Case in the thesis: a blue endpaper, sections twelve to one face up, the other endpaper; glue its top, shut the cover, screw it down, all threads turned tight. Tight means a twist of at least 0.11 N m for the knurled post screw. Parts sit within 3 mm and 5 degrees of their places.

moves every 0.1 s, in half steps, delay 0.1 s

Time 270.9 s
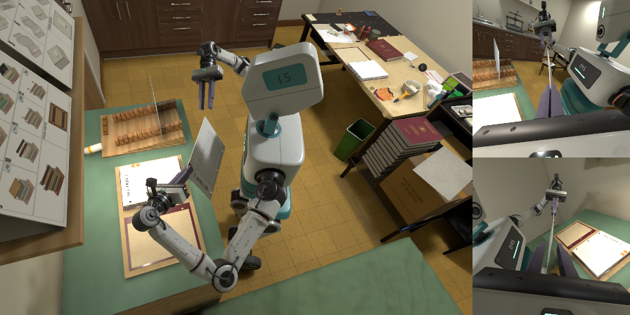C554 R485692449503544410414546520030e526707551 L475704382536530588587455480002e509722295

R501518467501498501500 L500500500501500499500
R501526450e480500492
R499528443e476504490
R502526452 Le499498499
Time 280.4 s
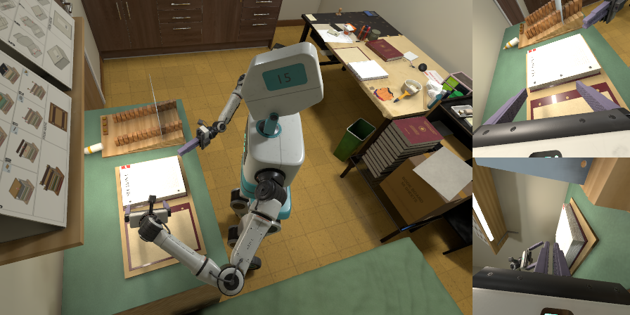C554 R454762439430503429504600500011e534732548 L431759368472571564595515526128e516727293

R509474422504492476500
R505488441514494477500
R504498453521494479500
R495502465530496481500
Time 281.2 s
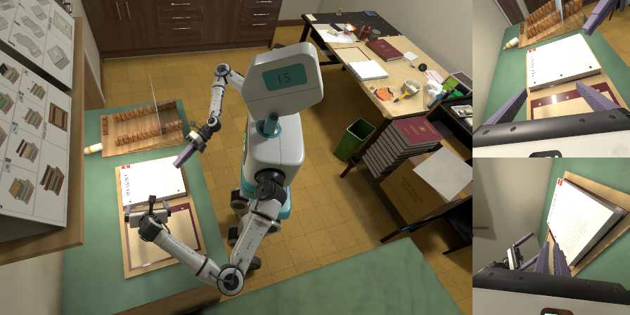C554 R452756417439543433533590527011e501707534 L430759368472571564595515526128e516727293

R432456526549516492500
R432446526547520492500
R438444529545524491500
R449452532545526488500e506398402
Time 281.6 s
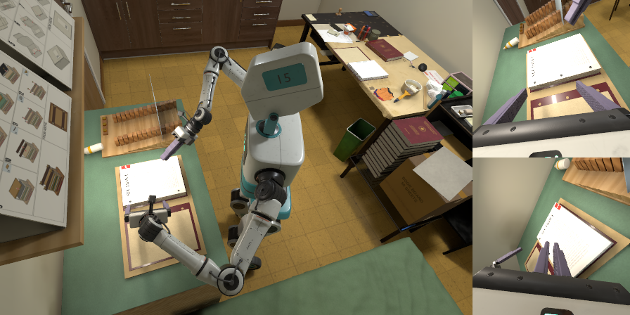C554 R438747422437566460543573554011e494675518 L430759368472571564595515526128e516727293

R461466534544528487500
R472478540542528485500
R481488548541528487500
R485492555542528488500
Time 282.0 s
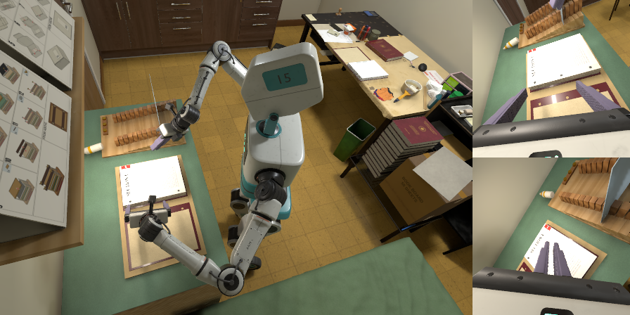C554 R428739430440580497561548564011e494659498 L431759368472571564595515526128e516727293

R488494561542528491500
R494490564541528493500e497496429
R496484567542528494500
R499474566544528498500
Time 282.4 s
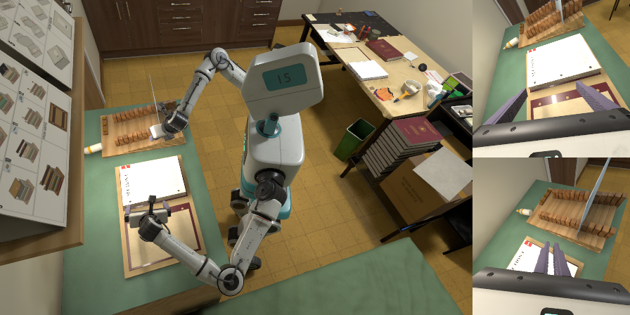C554 R426737443450579535577522560011e492657482 L430759368472571564595515526128e516727293

R503468565544528501500
R505458561542530505500
R508448555543530508500
R512446545540526508500e507508448
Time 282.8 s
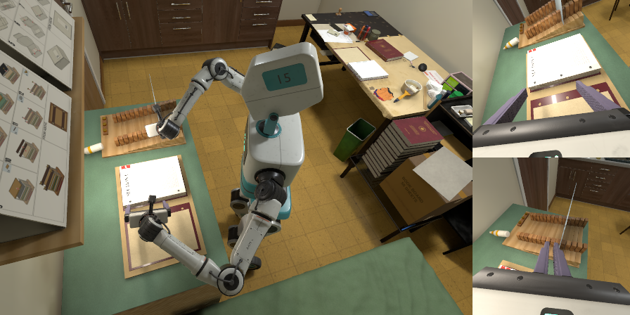C554 R427730457462563568589504546011e491659469 L430759368472571564595515526128e516727293

R512452534531520505500e507506459
R507466521520512505500
R502486510510506504500
hold
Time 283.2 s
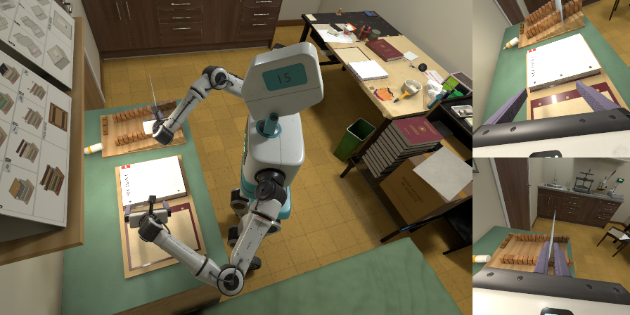C554 R429720465471543585595499532011e492661461 L430759368472571564595515526128e516727293

hold
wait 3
R500502500
hold
hold
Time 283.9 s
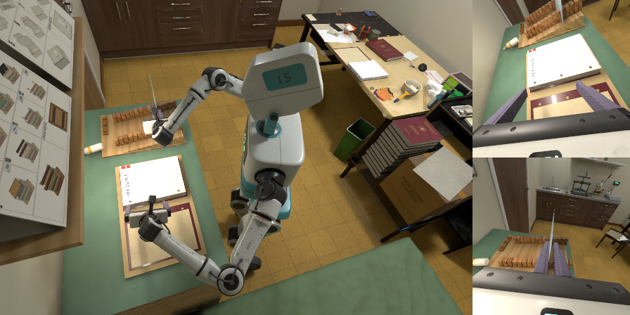C554 R429720465472542586595499531011e492661460 L430759368472571564595515526128e516727293

hold
R496504510
R495510520500500497500
R492514528
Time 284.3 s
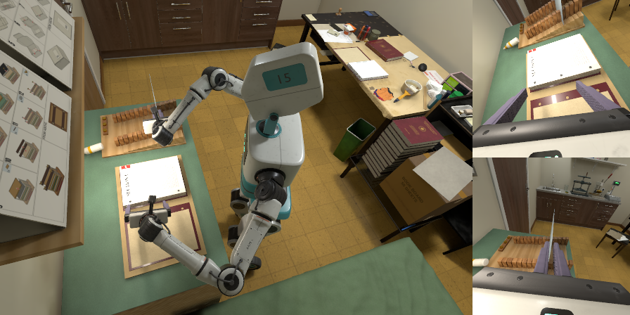C554 R428720467472542586595499531011e492662461 L430759368472571564595515526128e516727293

R488516533
R488516535
R489516534
R490514527
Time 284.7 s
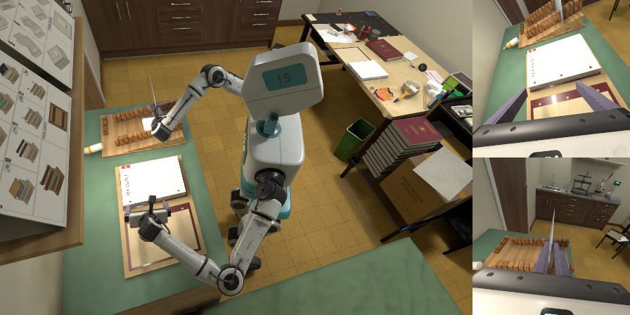C554 R426724474472542586595498531011e490662465 L430759368472571564595515526128e516727293

R492510520
R497506511
hold
R500500500
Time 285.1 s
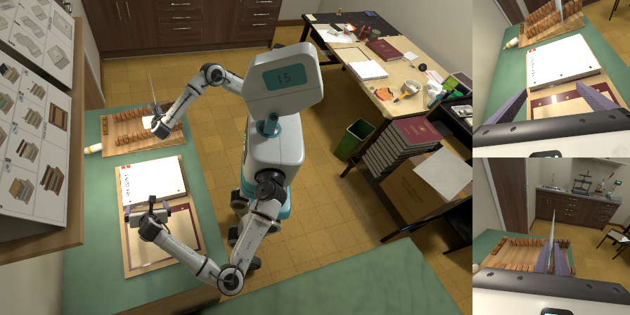C554 R425726478472542586595498531011e489663468 L430759368472571564595515526128e516727293

R499500499500500500496
R500500500
R500500500500500500496
hold
R500500500500500500497
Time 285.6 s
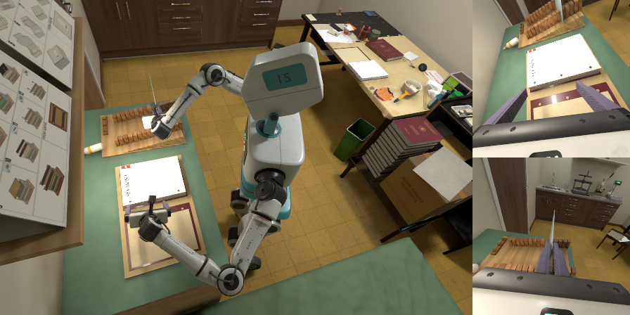C554 R425726478472542586595498531004e489663468 L430759368472571564595515526128e516727293

hold
hold
hold
hold
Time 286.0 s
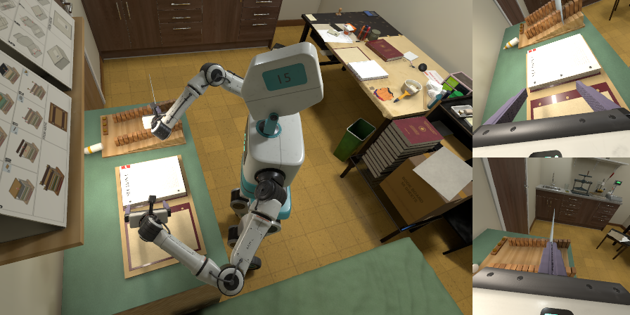C554 R425726478472542586595498531001e489663468 L430759368472571564595515526128e516727293

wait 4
R500498500
hold
hold
R500480500504500501500e510488493
R500460500506500503500e514482489
R500442500510500504500
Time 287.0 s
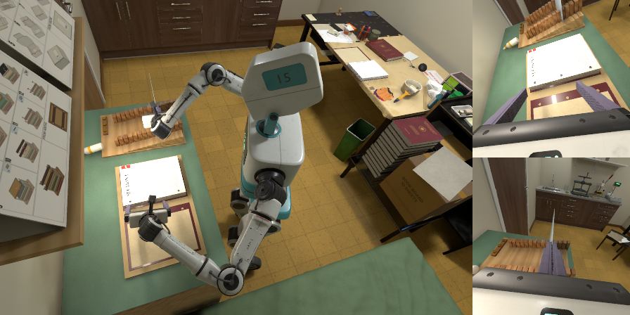C554 R425723478472541587595498531001e490662468 L430759368472571564595515526128e516726293

R500430503513500504500 L500500500
R497420506510498504500
R493420513506494506500
R482444533502480513500e536448544
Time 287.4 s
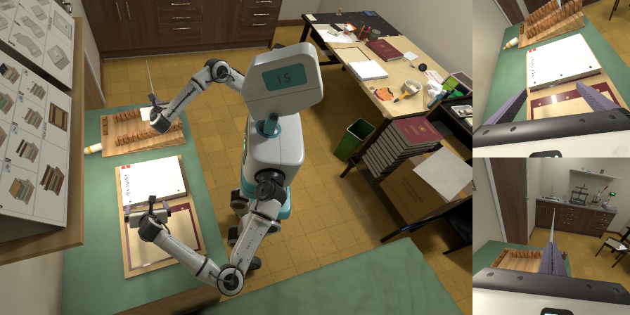C554 R424707479470534589595499532001e494657467 L430759368472571564595515526128e516727293

R471472547499464521500e535450579
R471492533493458524500e524470602
R475502506487458521500e514492606
R480504483483460520500e509508602
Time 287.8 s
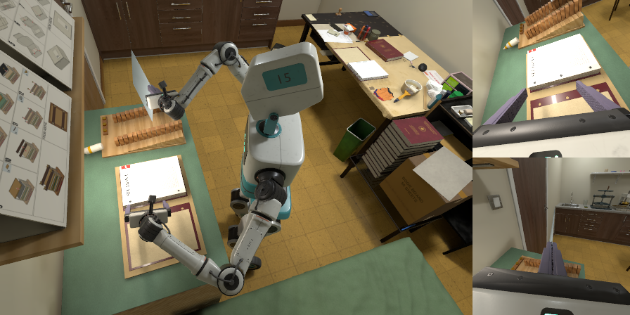C554 R419702486443530576582514556001e500648482 L430759368472571564595515526128e516727293

R486502469480460520500e511514592
R491502458478460520500e509522588
R497502452476460519500e512524579
R501502448476462516500
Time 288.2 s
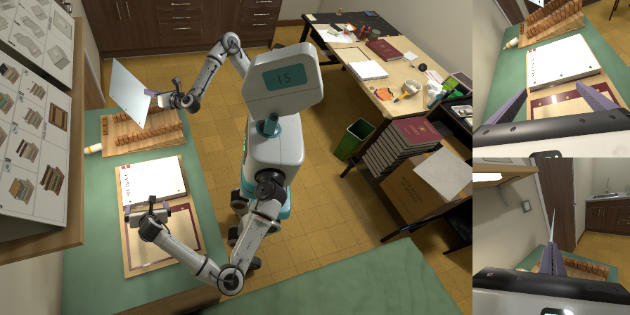C554 R416702478418529549557536574001e503651503 L430759368472571564595515526128e516727293

R508500443475462514500
R514500438475460512500
R518504436475458512500
R523510436475458509500
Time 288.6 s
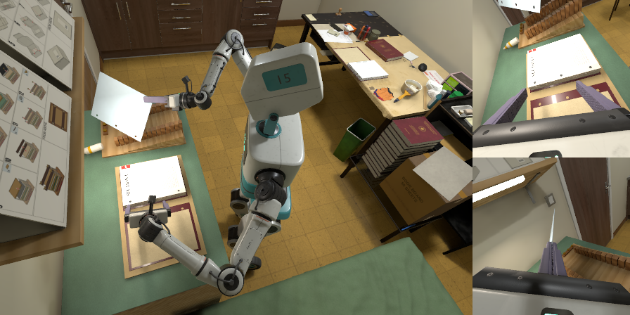C554 R418703465405526516528555578001e507655517 L430759368472571564595515526128e516727293

R528516432477456506500
R529526430477456503500e510548555
R533540432479456499500e508556552
R535560433480454495500e505568549
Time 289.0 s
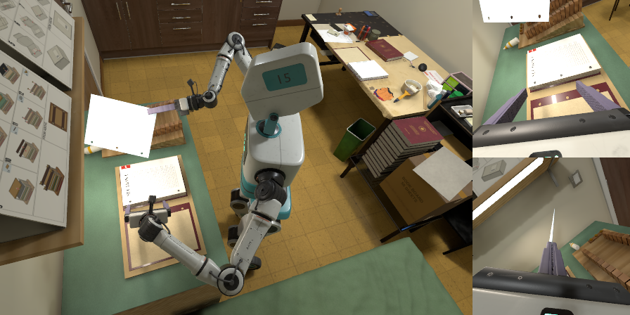C554 R424707450405522479500570571001e510665530 L430759368472571564595515526128e516727293

R533574435480456492500e498578542
R532586445477460489500e496588535
R532594453476464488500e497598531
R531598466474470486500e505608532
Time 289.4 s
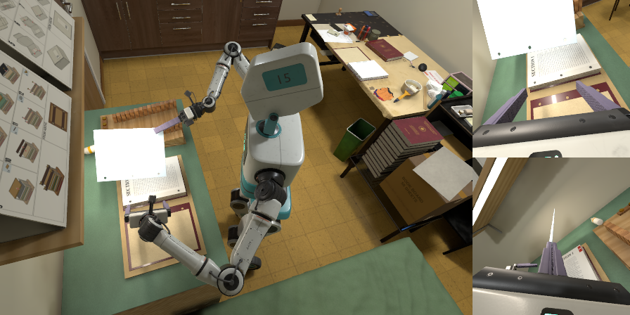C554 R432724436419522446485581556001e510682539 L430759368472571564595515526128e516727293

R528596477472476486500e512618525
R524590493473484488500e524616521 Le500500500
R521582504474492489500e534612514
R519578515473498490500e544602512
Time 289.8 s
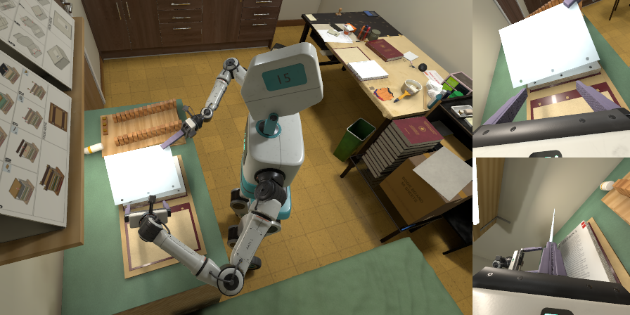C554 R437744432431516430486592536001e513706544 L430759368472571564595515526128e516727293

R519584527473502490500e550594507
R517582534474506489500e548576502
R516570532479508490500e535548501
R514550525486508494500
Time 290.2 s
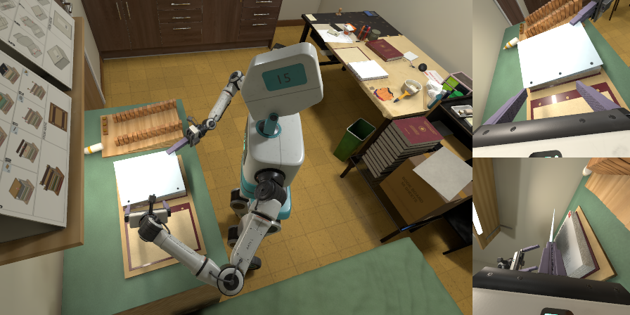C554 R441762438430508429494598517001e523726546 L430759368472571564595515526128e516727293

R507526513491504497500
R501508504
hold
hold
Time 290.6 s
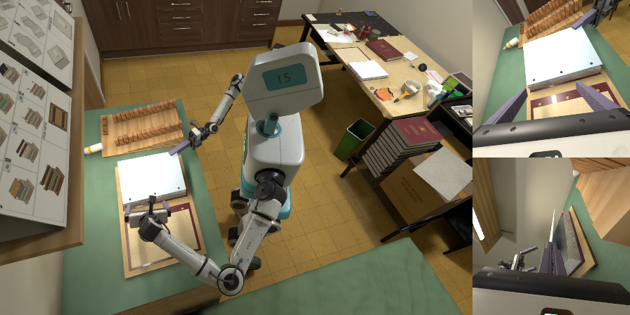C554 R442767441428505431496599512001e526730546 L430759368472571564595515526128e516726293

R500508494500502500500
R500516492
R500512494
R499504499497500500500
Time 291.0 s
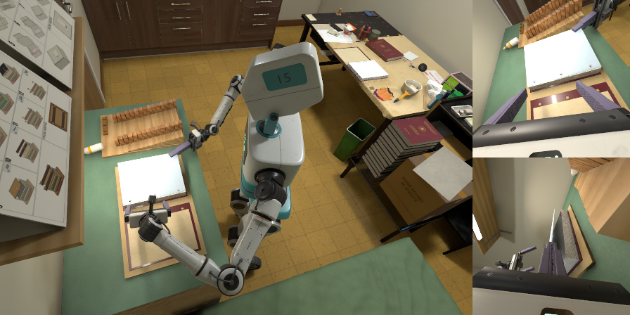C554 R442769440427506431496599512001e525731545 L430759368472571564595515526128e516727293

R499504499
R500506500
R500506500
hold
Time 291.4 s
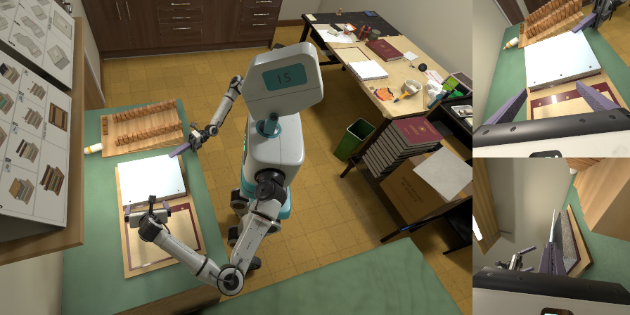C554 R442770440428505431496599511001e525732544 L430759368472571564595515526128e516727293

hold
R499502499
hold
R501500499
R503500500
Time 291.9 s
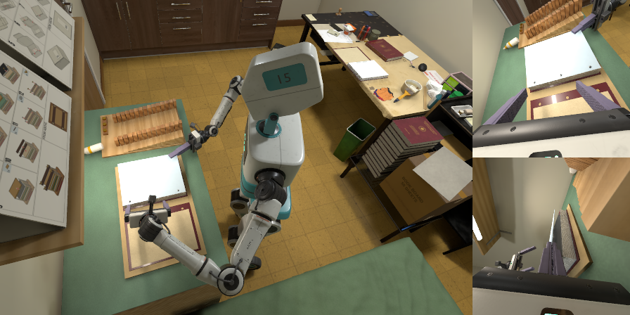C554 R442771440428505431496599511001e524733544 L430759368472571564595515526128e516727293

hold
hold
hold
R499500501
hold
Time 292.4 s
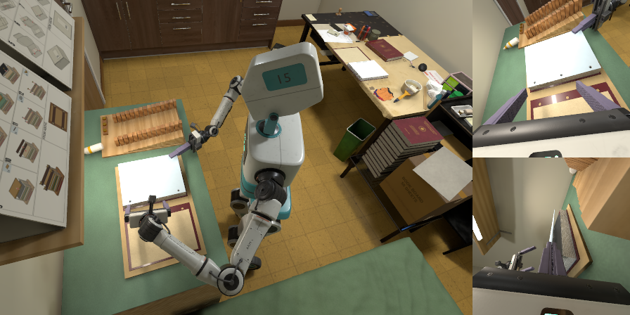C554 R442771440427505431496599511001e525733544 L430759368472571564595515526128e516727293

hold
R500500500
R500500500501500501521
hold
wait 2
